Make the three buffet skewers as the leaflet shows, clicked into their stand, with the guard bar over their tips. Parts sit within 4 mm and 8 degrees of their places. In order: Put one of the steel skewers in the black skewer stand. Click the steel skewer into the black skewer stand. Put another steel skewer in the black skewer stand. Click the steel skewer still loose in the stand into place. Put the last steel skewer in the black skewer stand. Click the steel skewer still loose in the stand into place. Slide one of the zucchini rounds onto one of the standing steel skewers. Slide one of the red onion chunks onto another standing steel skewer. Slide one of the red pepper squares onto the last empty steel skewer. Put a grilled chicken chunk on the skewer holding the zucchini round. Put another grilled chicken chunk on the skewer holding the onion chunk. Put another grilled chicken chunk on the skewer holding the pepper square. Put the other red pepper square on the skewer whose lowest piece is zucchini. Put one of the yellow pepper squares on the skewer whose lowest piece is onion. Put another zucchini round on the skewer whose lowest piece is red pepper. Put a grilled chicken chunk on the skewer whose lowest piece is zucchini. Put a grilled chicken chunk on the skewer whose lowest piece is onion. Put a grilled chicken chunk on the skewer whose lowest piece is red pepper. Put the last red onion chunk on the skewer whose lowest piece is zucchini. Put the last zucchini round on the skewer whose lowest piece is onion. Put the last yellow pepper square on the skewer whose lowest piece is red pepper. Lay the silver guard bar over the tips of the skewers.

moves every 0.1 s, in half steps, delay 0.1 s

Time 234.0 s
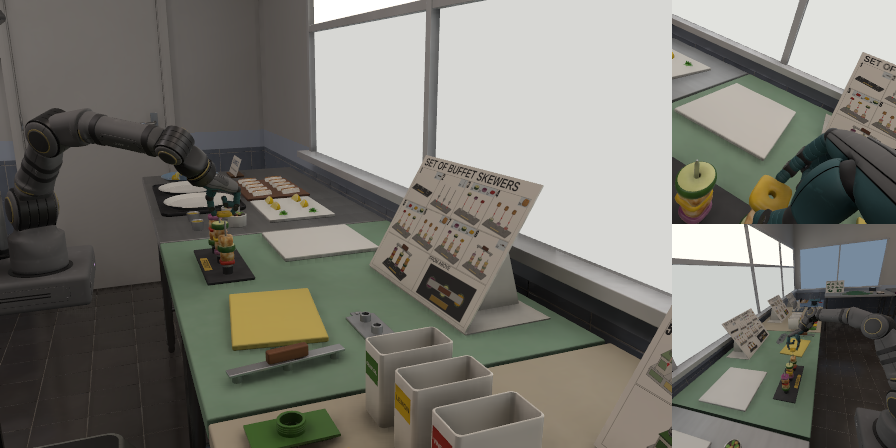C515 R437579581486591540595501532019t513517605i513559605m506537558e346533579

hold
hold
R501500502
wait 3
R503500501
R503502501
R503506501
R503508501
R502508499
R502512499
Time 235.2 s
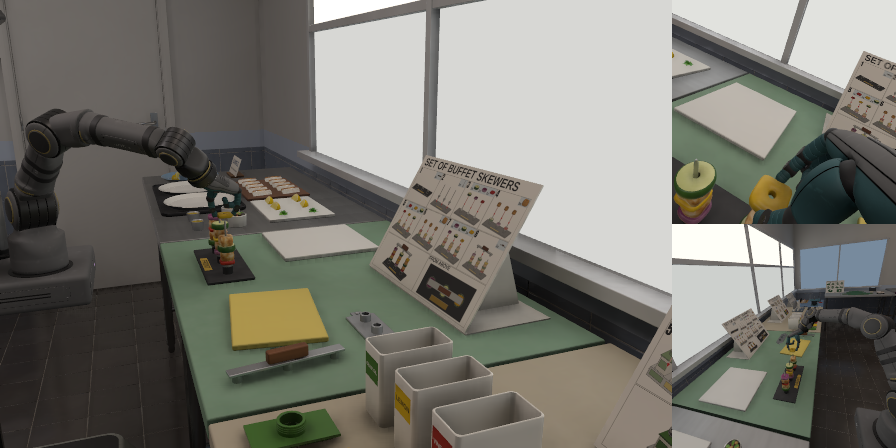C515 R437580582486591540595501532019t513517605i513559605m506537558e347533579

R500516500
R500528500
R501538502
R501542502
R501538502
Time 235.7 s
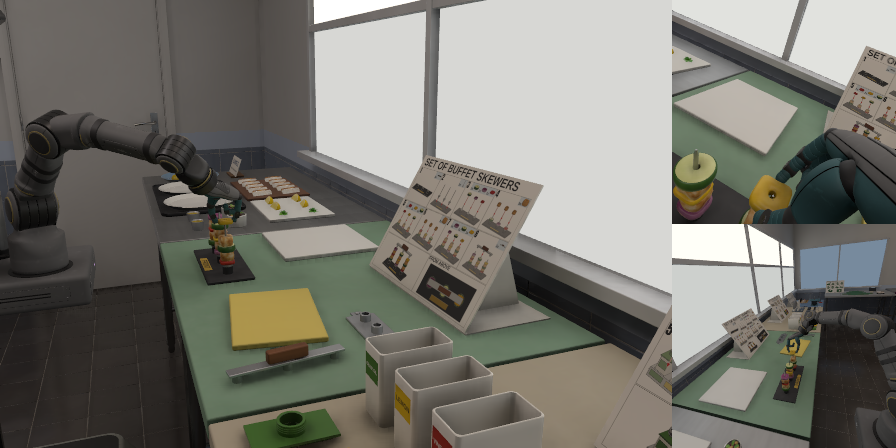C515 R437584581486591540595501532019t513517605i513559605m506537558e347534578

R500532500
R500524500t500504499i500496499m500500499
R500518500t500501500i500499500m500500499
R500512500t500499500i500501500m500500501
Rt500499500i500501500m500500501
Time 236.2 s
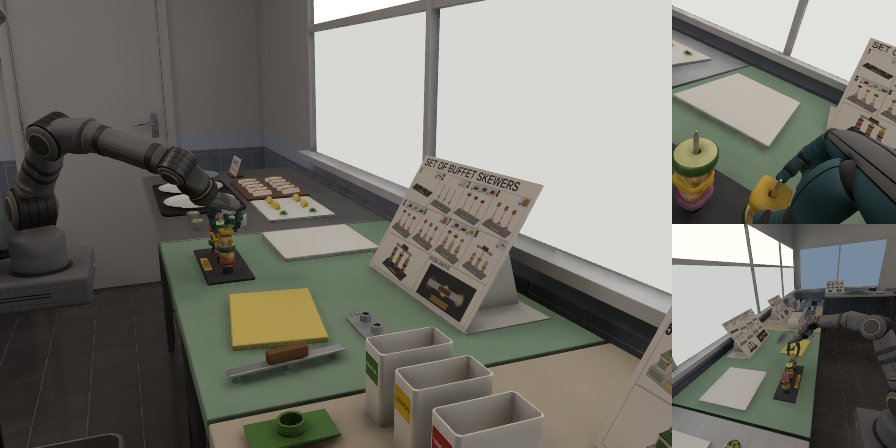C515 R437590581486591540595501532019t513516605i512560605m506537557e347535577

Rt500498500i500502500
Rt500497500i500502500
Rt500494500i500507500
Rt500496500m500500502
Rt500498500m500500503
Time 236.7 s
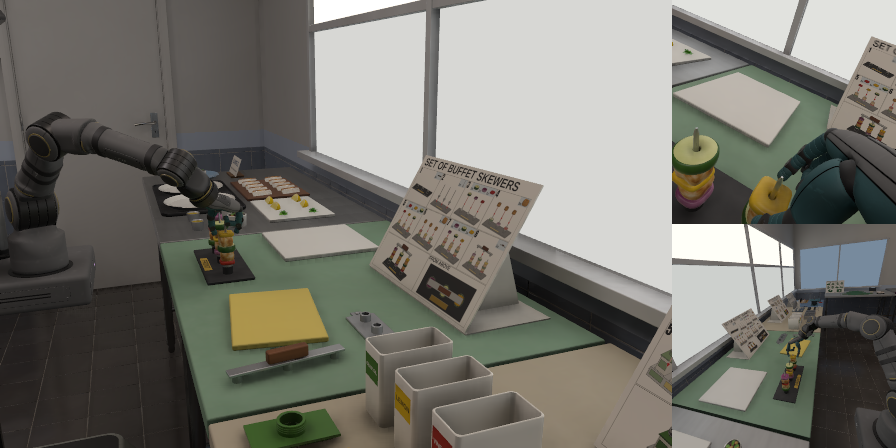C515 R437590581486591540595501532027t513512605i512565606m506537558e347535577

R501496502
R501482502m500500502
R501464497500502500500
R507446483496514502500
R513436464492528502500
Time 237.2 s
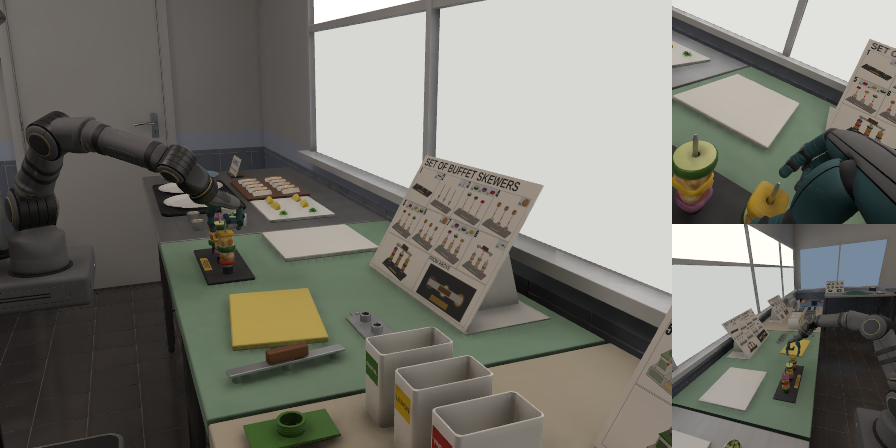C515 R437587581486591540595501532029t513511605i512568605m506537562e347535578

R523436441487540505500
R529446422485548506500
R533458411485550506500
R533468408485550506500
R531478421487540505500
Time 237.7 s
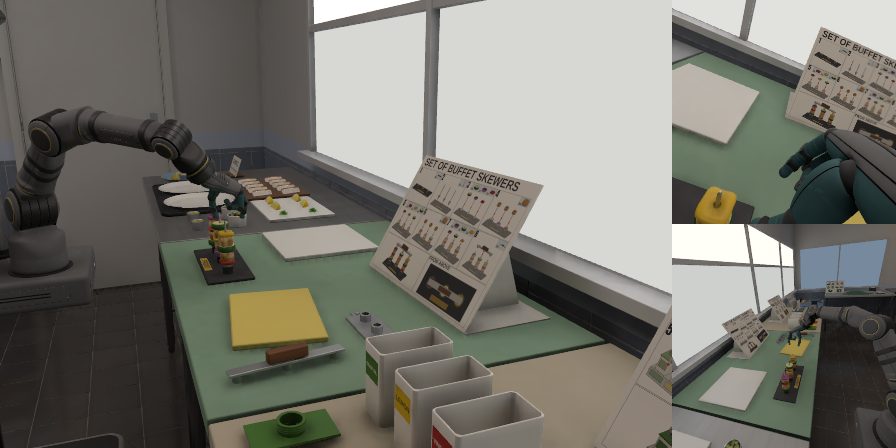C515 R442577569493593535600505507029t513511605i512568605m506537562e348533580

R526486437490530503500
R517492459
hold
hold
hold
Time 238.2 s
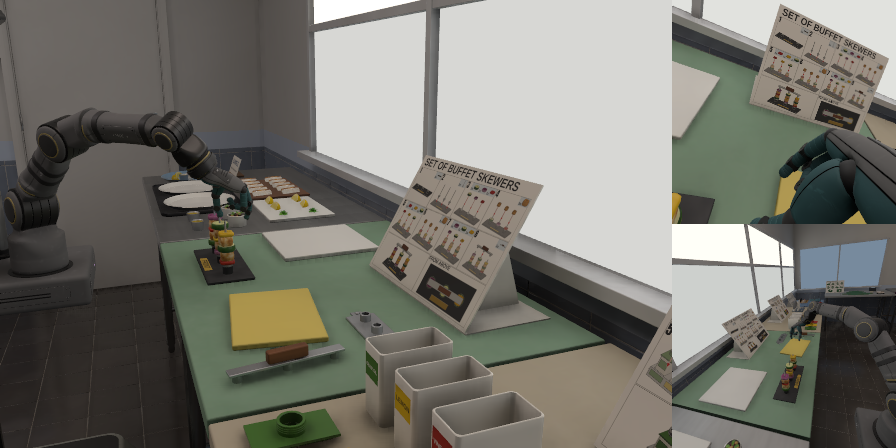C515 R446575559497595532599507490029t513511605i512568605m506537562e351537580

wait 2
Ri500501500m500500501
Rt500495501i501506501m499500510
Rt500488500i503514500m498508527
Rt500482499i505517499m498532539
Rt500484498i504515498m499550532
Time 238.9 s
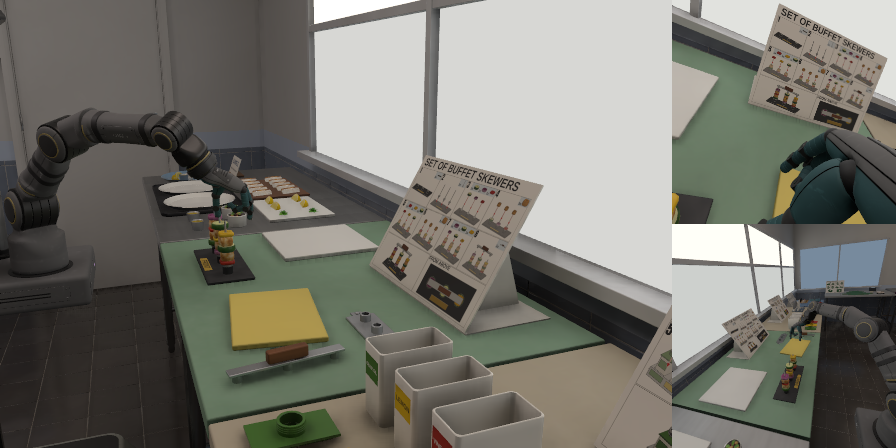C515 R446575559497595531599507490042t513503605i514577606m504539581e352537580

Rm500538516
Rm500523502
Rm500511500
Rm500507500
Rm500504500
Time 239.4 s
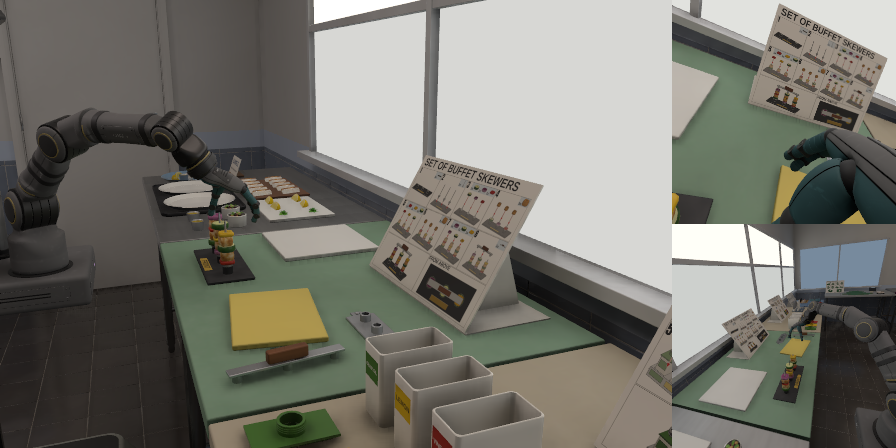C515 R446575559497595532599507490080t513490603i517589604m503587606e352537580

hold
B500498500
B499491500
B498481500
B497471500
B496461500
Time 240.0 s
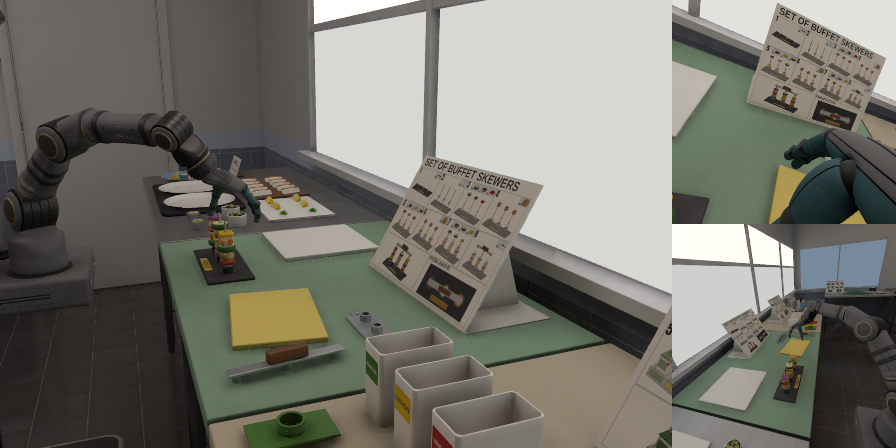C515 R446575556497595531599507490080t513490603i517589604m503590605e352537576

B495452500
B495444500
B494438500
B493432500
B493428500
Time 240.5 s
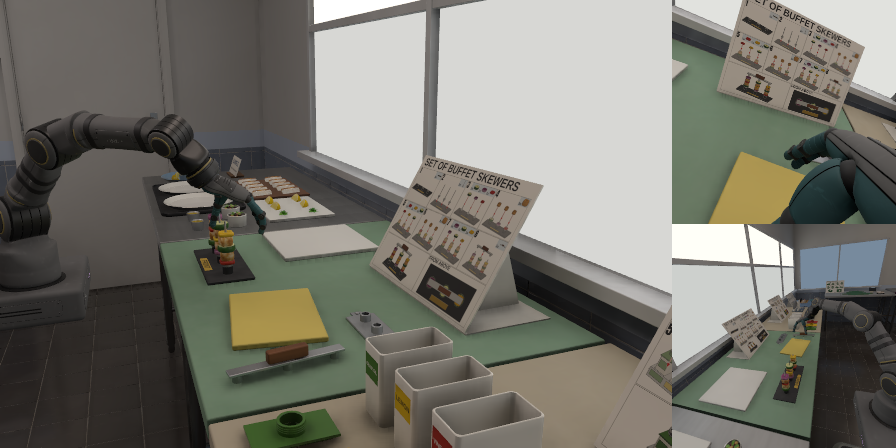C515 R452575532497595531599507490080t513490603i517589604m503590605e358537552

B493426500
B493425500
B492426500
B493428500
B493432500
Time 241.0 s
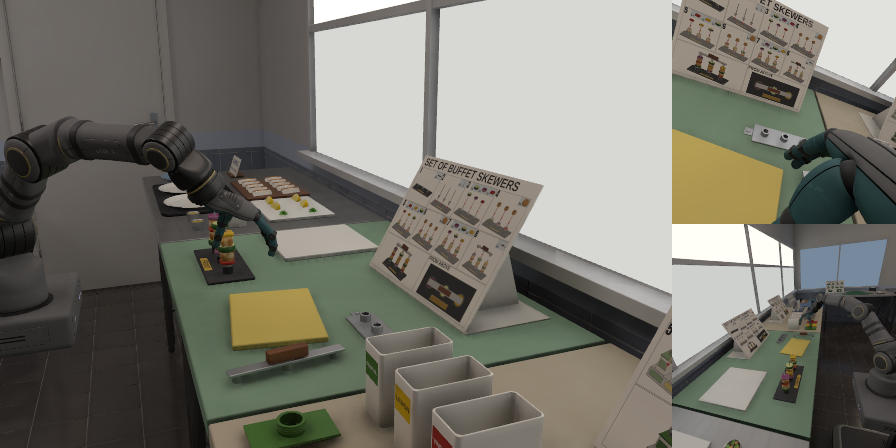C515 R460575496497595532599507490080t513490603i517589604m503590605e366537517

B494437500
B494444500
B495452500
B496461500
R499498503498500501500 B497470500
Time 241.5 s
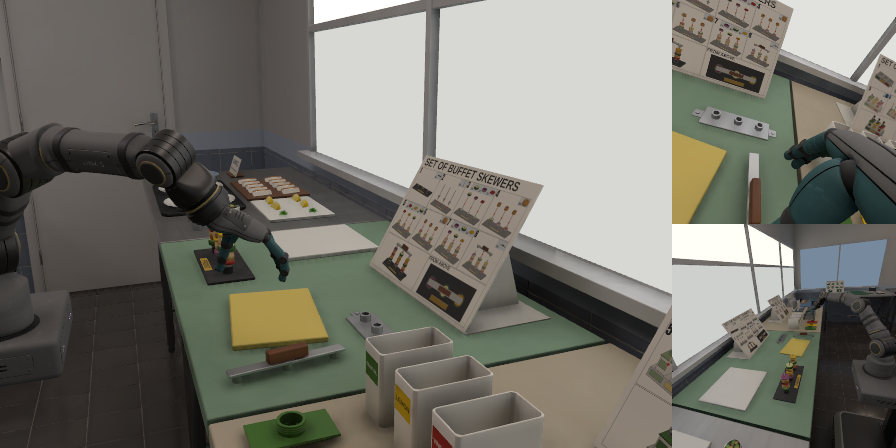C515 R467575466497595532599507490080t513490603i517589604m503590605e373537487

B498480500
hold
hold
hold
hold
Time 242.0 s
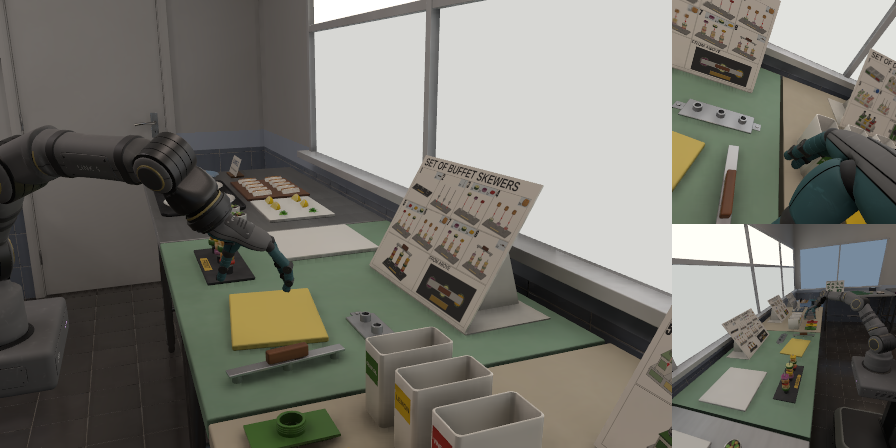C515 R469575457496595531599507490080t513490603i517589604m503590605e375537478

hold
R505502506500504500500t500509501i500495501m500495500
R511506512498508501500t500514501i500490501m500489500
R517510520495518503500t500514501i500488501m500488500
R521514523490528503500t500511500i501488500m500488500
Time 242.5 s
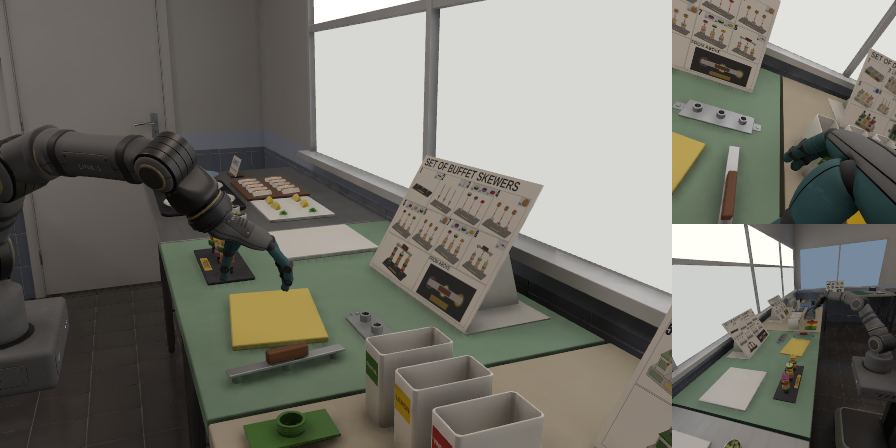C515 R469575458497595531599507489074t513497605i517584605m503585605e375536479

R525520526487536505500t500512500i501489500m500488500
R525524527485542506500t500512500i500489500m500488500
R525528527485544506500t500505500i500489500m500488500
R523530526485546506500t500503500i500495500m500495500
R522532525485546506500t500500499i500499500m500499500
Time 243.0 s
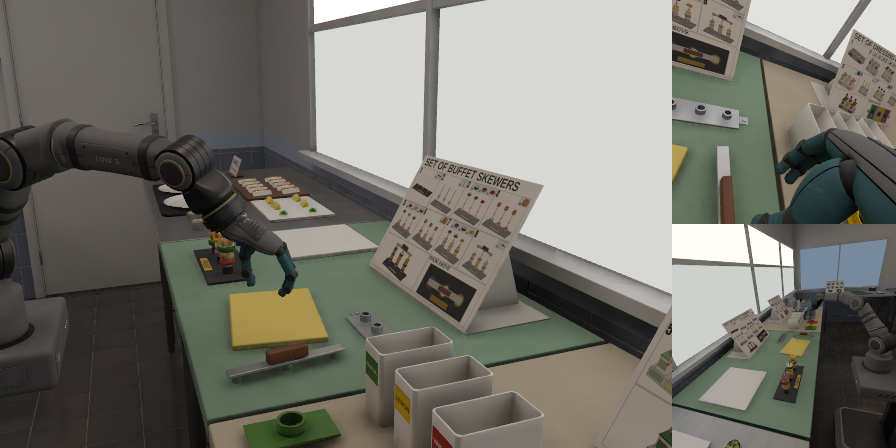C515 R474579462499597525594509467039t513514605i518566606m503566606e376533486

R521534523485546506500t500504499i500498499m500499499
R517536520485546506500t500501500i500498500m500498500
R516538519484546504500t500501500i500498500m500499500
R513540516484548504500t500503500i500497500m500498500
R512542514484548504500t500501500i500499500m500499500
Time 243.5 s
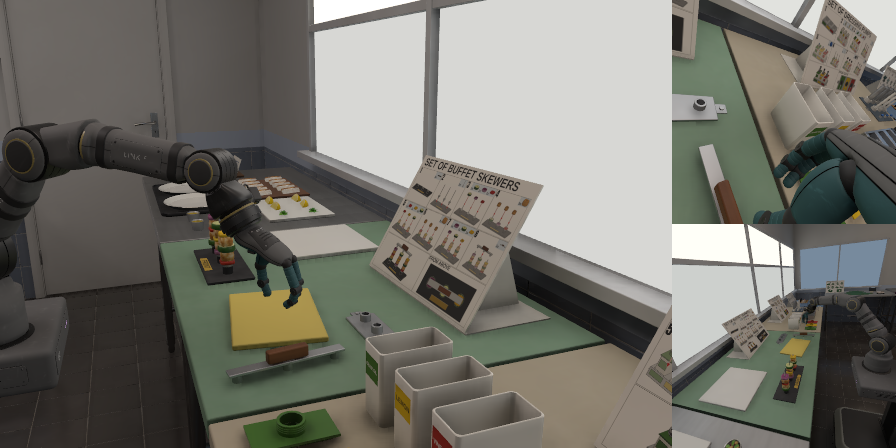C515 R477586466501599516580508440033t513516604i518562605m503563605e379533495

R511542512485548506500t500504500i500498500m500498500
R510542511485546506500t500499500i500501500m500500501
R506542508485544506500t500499500m500501500
R505540506484542504500m500501500
R502536504488534504500
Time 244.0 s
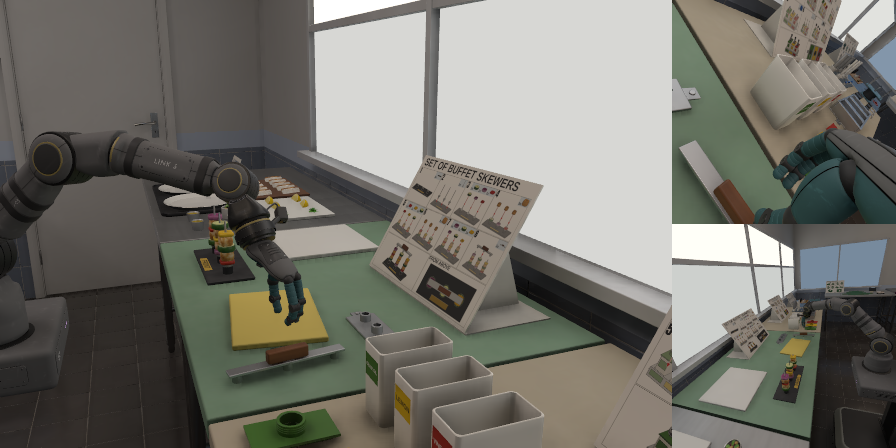C515 R479594468501600506558504419031t513518604i518561605m503562606e385537504

R501530502490524503500
R500522500
hold
hold
hold
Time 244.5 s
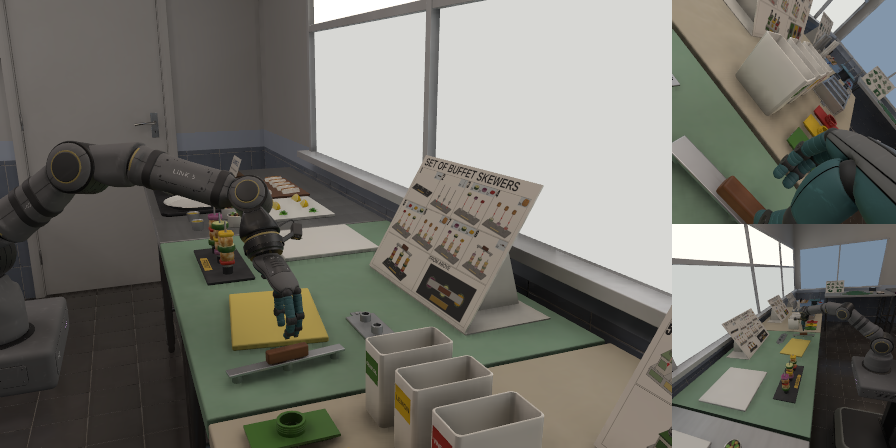C515 R479599468500600500545500411032t513517604i518561605m503562605e389541507

hold
R501516502
R501532502502500499500
R500546504
R499550503
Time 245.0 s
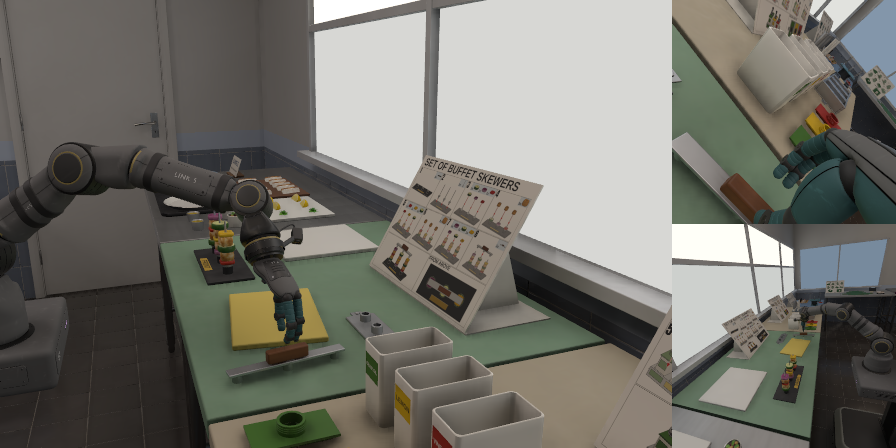C515 R480602468500600500545500410032t513517604i518561605m503562605e390542508

R499546503
R500536500t500502500i500497500m500497500
R500526500t500508500i500492500m500491500
Rt500512500i500488500m500488500
R500508500t500511500i500490500m500491500
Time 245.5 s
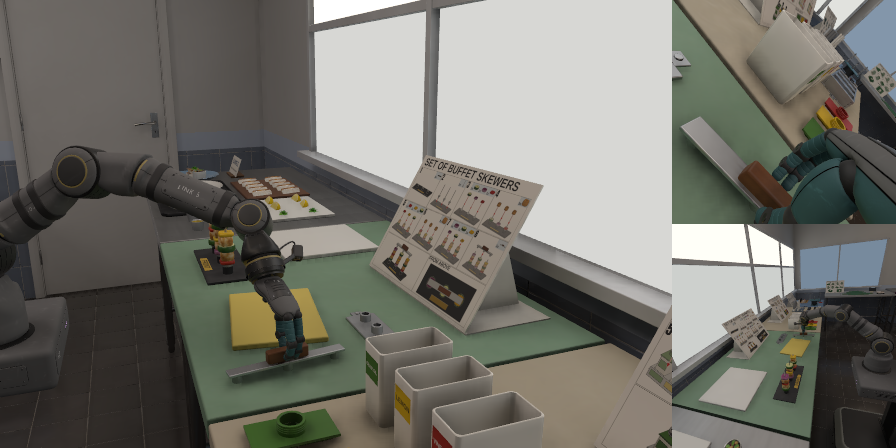C515 R479610469500600500545500410023t513521604i518557605m503557606e391544508

Rt500503500m500494500
Rt500501499i500497499m500498499
Rt501509497i499493497m500496498
Rt502518494i499489496m500494497
Rt502520493i499488495m500494497
R500496500i499487495m500493497
R500484500t502519493
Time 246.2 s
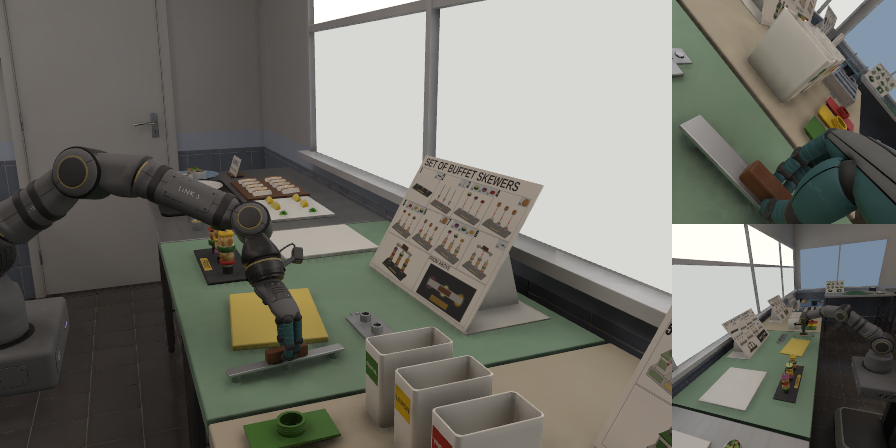C515 R479610469500600500545500410011t513527604i517550605m503551605e391544508

R499468503m501493497
R493448522500498500500
R483432545500492500500
R471426578501480502500
R460426604501470502500
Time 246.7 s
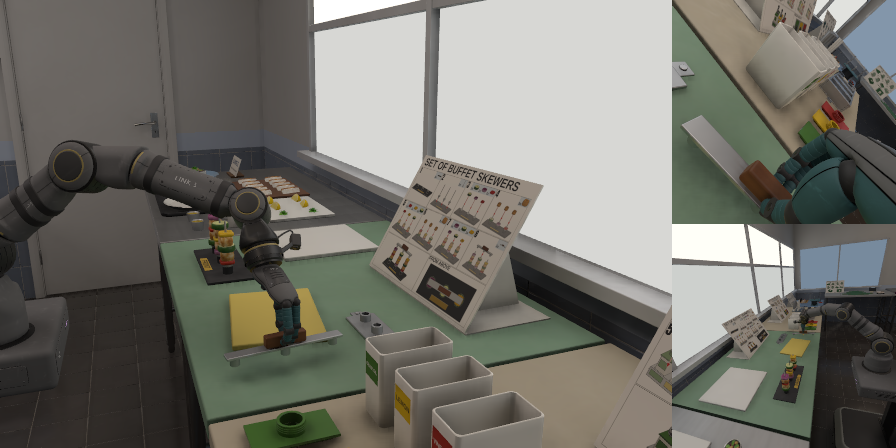C515 R478603472500600500546500411010t513527604i517550605m504550605e389541509

R454434623501460502500
R450442634500456500500
R448448638500454500500
R447452640500454500500
R447454640501454502500
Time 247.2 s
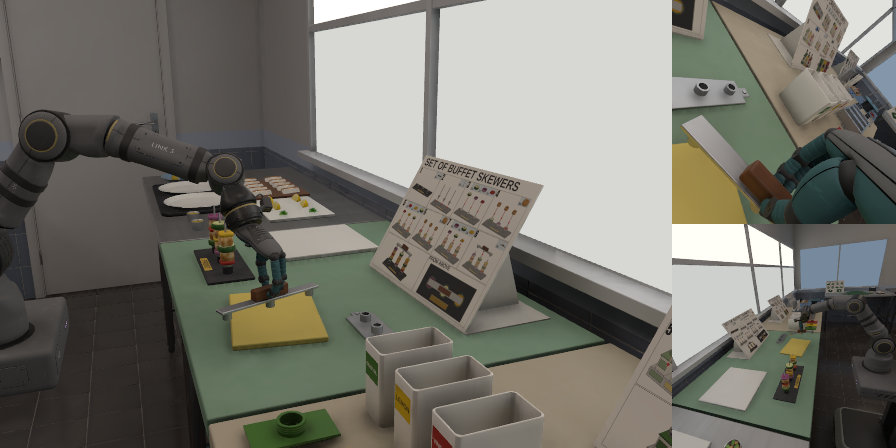C515 R470592495500600500567500426010t513527604i517550605m504550605e375528515

R446456643501454502500
R446458643501452502500
R446460643501452502500
R448460642500452500500
R448460642500454500500
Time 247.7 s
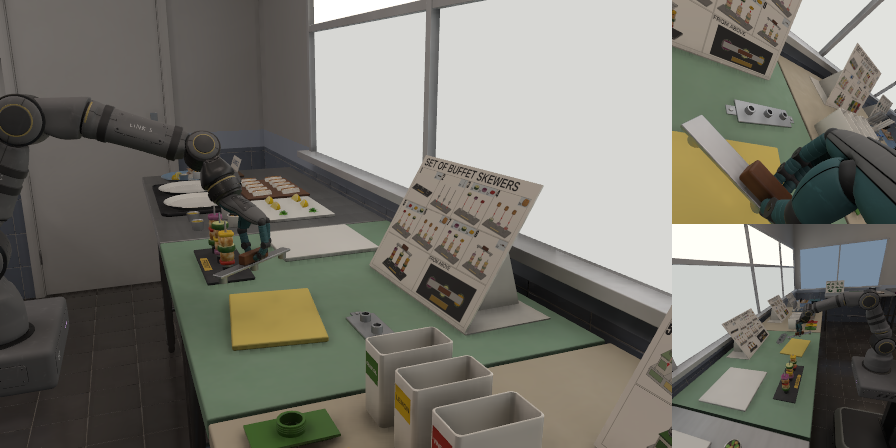C515 R460584522500600500586500449010t513527604i517550605m504550605e362521517

R447460640502454499500
R445460641503454501500
R445460641503454501500
R448462642501454502500
R448462642500454500500
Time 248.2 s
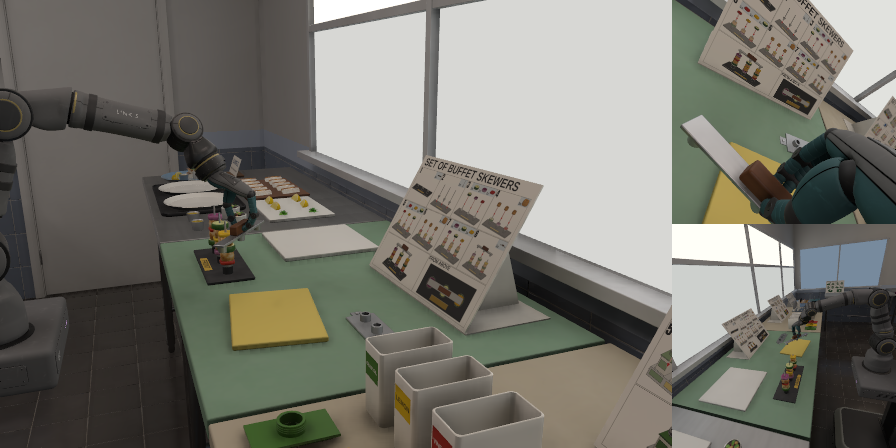C515 R450577548500600501597500476010t513527604i517550605m504550605e355519518

R448464642500454500500
R446466643500452500500
R446468643500452500500
R446472643501452502500
R446478643503454501500
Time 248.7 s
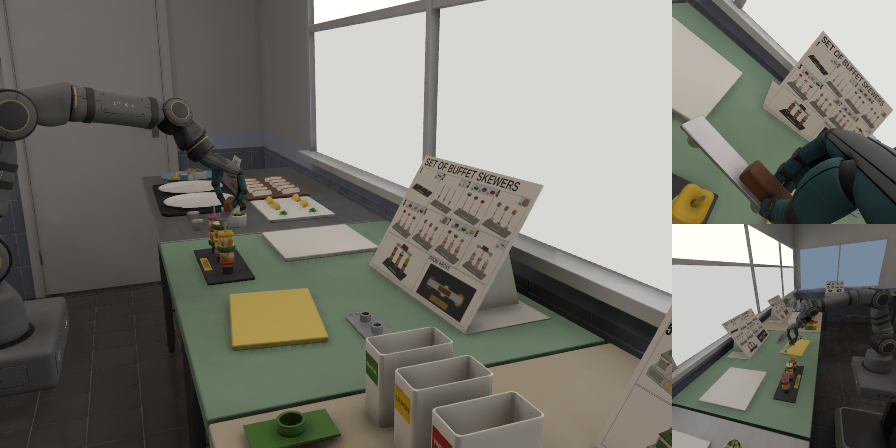C515 R441571575500600500600500506010t513527604i517550605m504550605e354519521

R447490640503458501500
R451500631502462499500
R461516604502474499500
R473524570500484500500
R486522539
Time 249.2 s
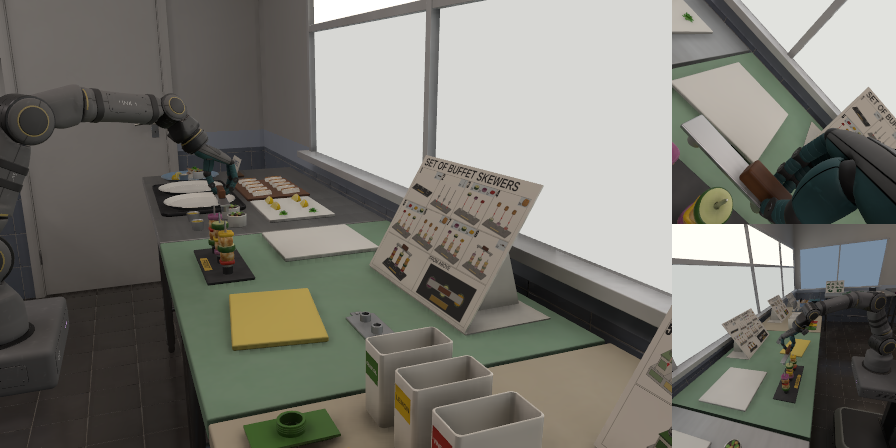C515 R432570599500600501595500530010t513527604i517550605m504550605e357522528

hold
R498506505
hold
hold
hold
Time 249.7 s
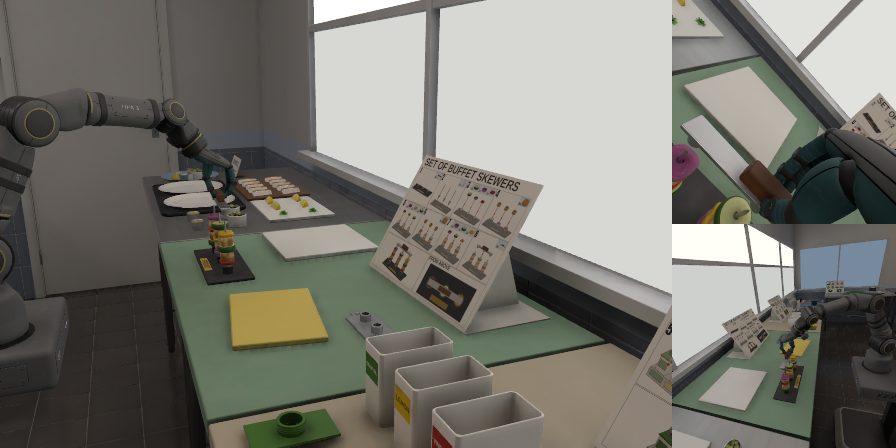C515 R430573603499600500595500532010t513527604i517550605m504550605e358523530

hold
hold
R500496496
R502496495
Rt501519493
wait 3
R499500498
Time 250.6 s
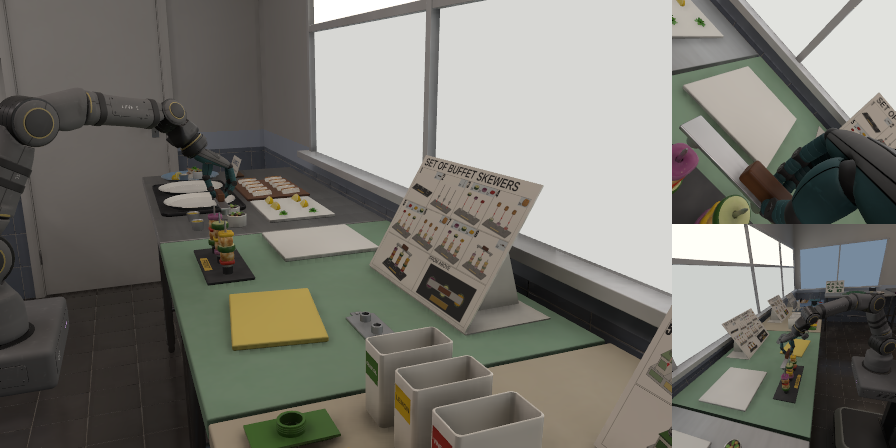C515 R431573602499600500595500532010t512527604i517550605m504550605e358523530

R497504499500498500500
R496508497
R496510497
R499510498500498500500
R499510498
R499512498
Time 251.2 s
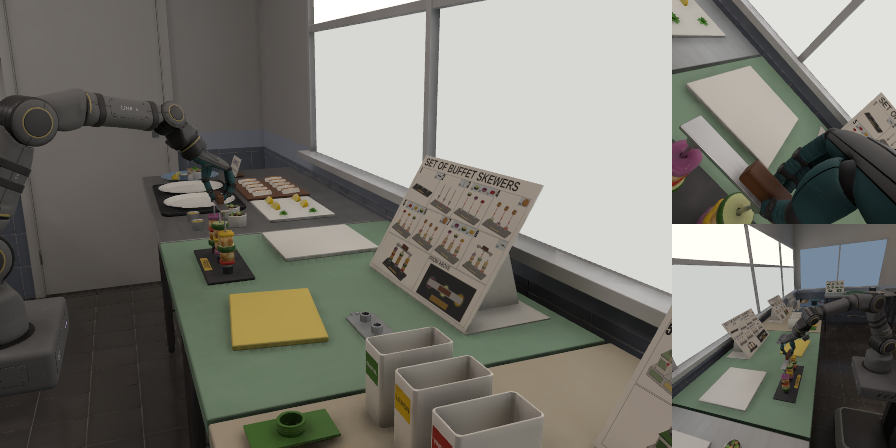C515 R430574602500600500594500533010t512527604i517550605m504550605e357522530

R499516498
R501518497
R502520499
R502518499
R502514499
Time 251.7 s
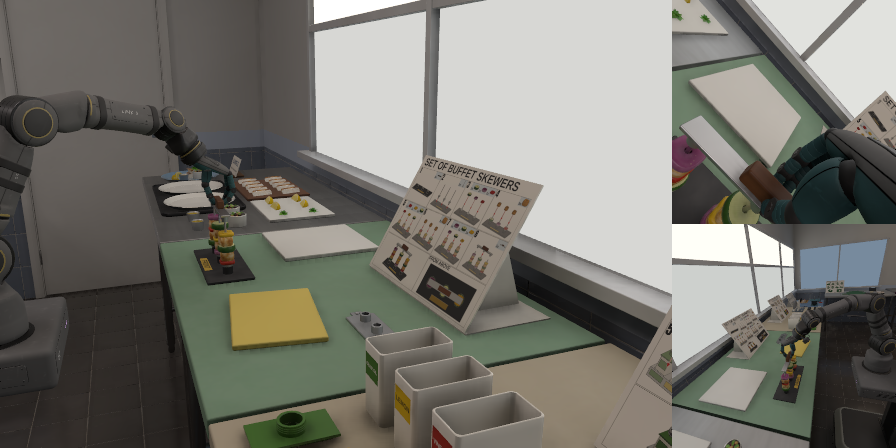C515 R430577602500600500594500533010t512527604i517550605m504550605e358523530

R499508498
R501504497
hold
hold
hold
R501502497t501510497i500494498m500497499
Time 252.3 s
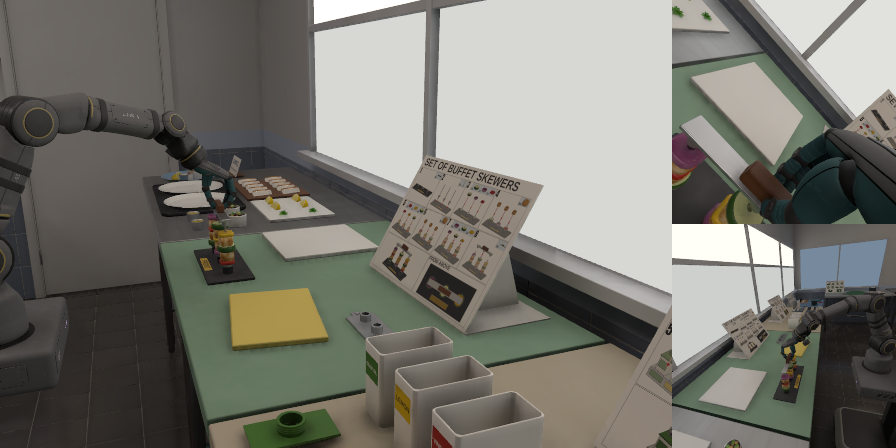C515 R430580602500600500594500533010t512527604i517550605m504550605e358523530

Rt499500500i500499500m500499500
Rt500499500i500501500m500501500
Rt500499500i500502500m500502500
Rt500499500
hold
Rt500495500i500505500m500505500
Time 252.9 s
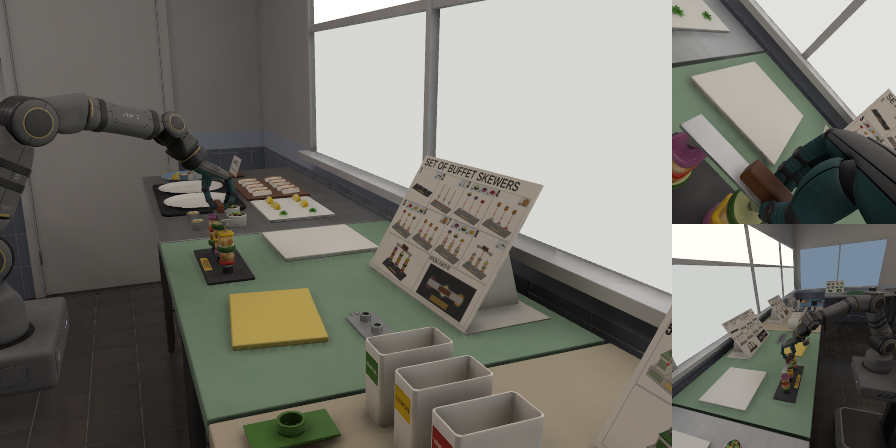C515 R430580602500600500594500533015t512525604i517553605m504553606e358523530

Rt500494500i500507500m500507500
Rt501495500
Ri501503500
hold
hold
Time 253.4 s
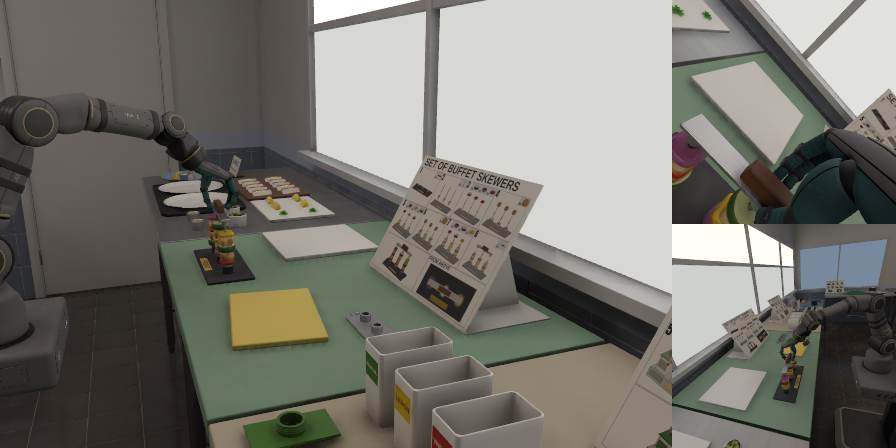C515 R430580602499600500594500533028t513519604i517559605m504560606e358523530

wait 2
R500486500t500495500i500505500m500505500
R499470498t500489500i500511500m500511500
R497440495t500487500i500513500m500513500
R492416489
R478406471i500505500
R462410452
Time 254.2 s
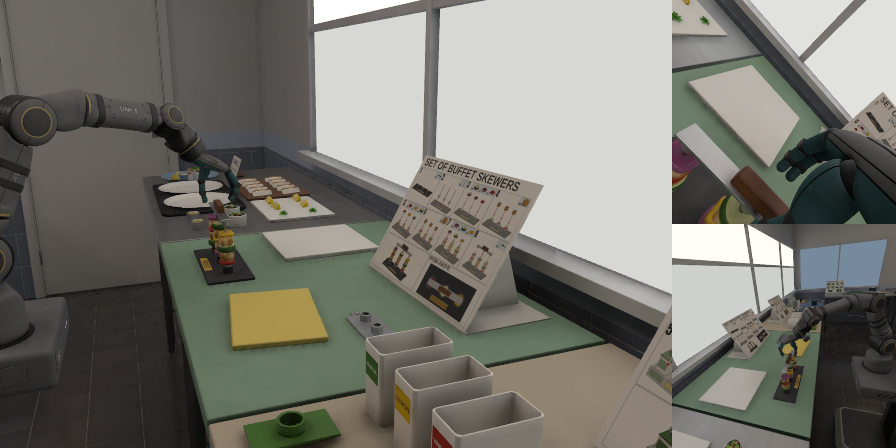C515 R429573602500600500594500533052t513507604i518572605m504572606e357522529

R446426431
R439446421
R444464428
R455478444
R473488465
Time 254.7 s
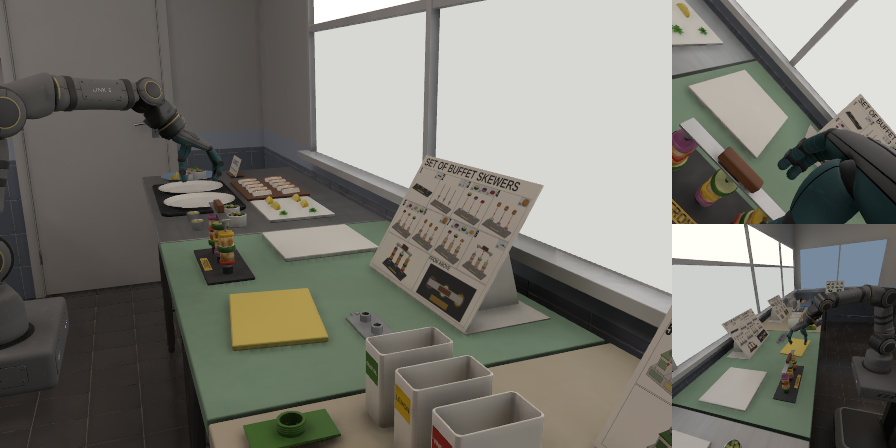C515 R420560591500600501594500534055t513505604i518573605m504573606e347517519

hold
hold
hold
hold
hold
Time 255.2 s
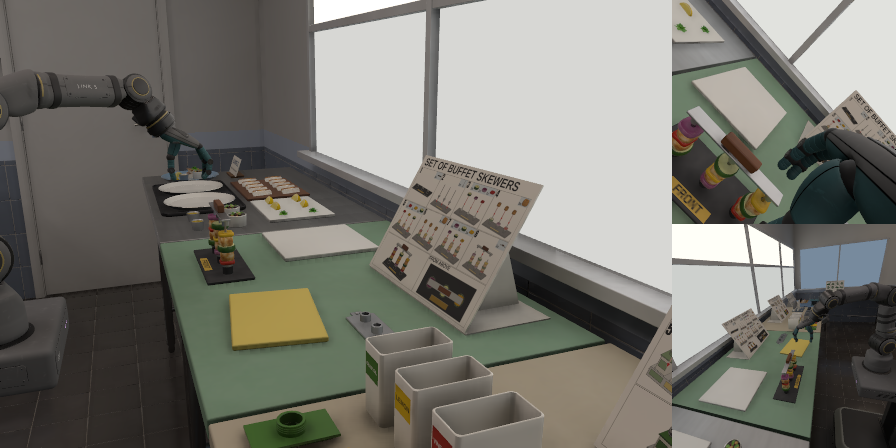C515 R417559587500600500594500533055t513505604i518573605m504573606e343516515

hold
hold
hold
hold
hold
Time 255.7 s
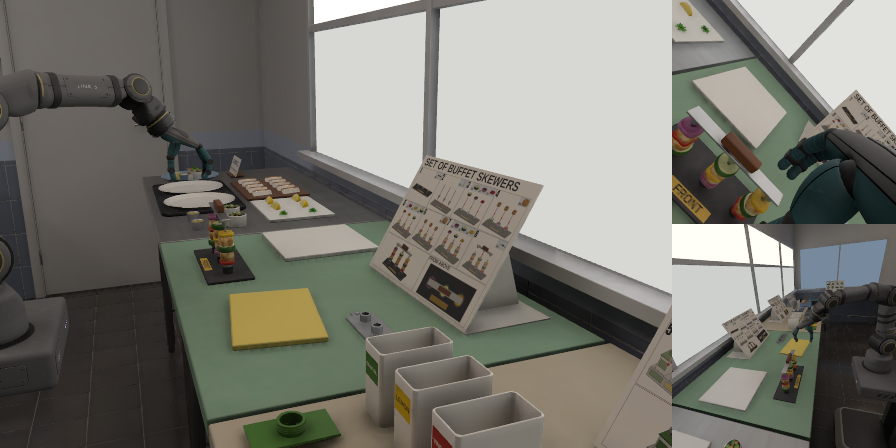C515 R417559587500600500594500533055t513505604i518573605m504573606e343516515

done
